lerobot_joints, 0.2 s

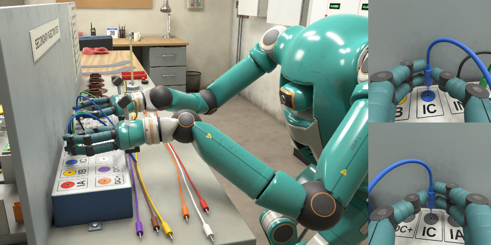R joints 65 31 -29 96 -18 -48 144, 743 -105 898, 99 12 -9, 12 -99 4, 4, tips 0 -9 144, 12 11 146, -12 12 146. L joints 62 31 -20 100 -11 -48 132, 741 144 918, 99 -11 -9, -11 -99 -5, 4, tips 0 9 144, 12 -11 146, -12 -12 147. Torso joints 365. Base. Camera 667 805 1189, -22 -91 -34, -97 23 1
{"right_j1.pos": 65.0, "right_j2.pos": 31.0, "right_j3.pos": -28.8, "right_j4.pos": 95.7, "right_j5.pos": -18.0, "right_j6.pos": -47.8, "right_j7.pos": 144.3, "right_grip.pos": 3, "right_thumb_x.pos": 0.0, "right_thumb_y.pos": -9.3, "right_thumb_z.pos": 144.0, "right_index_x.pos": 11.5, "right_index_y.pos": 10.9, "right_index_z.pos": 146.0, "right_middle_x.pos": -11.5, "right_middle_y.pos": 12.4, "right_middle_z.pos": 146.4, "left_j1.pos": 61.8, "left_j2.pos": 30.7, "left_j3.pos": -19.7, "left_j4.pos": 99.5, "left_j5.pos": -10.8, "left_j6.pos": -47.7, "left_j7.pos": 132.0, "left_grip.pos": 3, "left_thumb_x.pos": 0.0, "left_thumb_y.pos": 9.2, "left_thumb_z.pos": 144.0, "left_index_x.pos": 11.5, "left_index_y.pos": -10.9, "left_index_z.pos": 145.7, "left_middle_x.pos": -11.5, "left_middle_y.pos": -12.3, "left_middle_z.pos": 146.6, "t1.pos": 365.0, "forward.pos": 0.0, "left.pos": 0.0, "turn_left.pos": 0.0}

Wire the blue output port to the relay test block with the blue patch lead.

{"right_j1.pos": 65.5, "right_j2.pos": 31.1, "right_j3.pos": -29.2, "right_j4.pos": 95.3, "right_j5.pos": -16.3, "right_j6.pos": -48.7, "right_j7.pos": 143.4, "right_grip.pos": 0, "right_thumb_x.pos": 0.0, "right_thumb_y.pos": 20.6, "right_thumb_z.pos": 124.3, "right_index_x.pos": 11.5, "right_index_y.pos": -15.5, "right_index_z.pos": 132.1, "right_middle_x.pos": -11.5, "right_middle_y.pos": -14.4, "right_middle_z.pos": 132.5, "left_j1.pos": 62.1, "left_j2.pos": 31.0, "left_j3.pos": -20.1, "left_j4.pos": 99.3, "left_j5.pos": -9.8, "left_j6.pos": -48.5, "left_j7.pos": 131.2, "left_grip.pos": 0, "left_thumb_x.pos": 0.0, "left_thumb_y.pos": -20.4, "left_thumb_z.pos": 124.8, "left_index_x.pos": 11.5, "left_index_y.pos": 14.2, "left_index_z.pos": 132.9, "left_middle_x.pos": -11.5, "left_middle_y.pos": 14.3, "left_middle_z.pos": 132.8, "t1.pos": 365.0, "forward.pos": 0.0, "left.pos": 0.1, "turn_left.pos": 0.0}
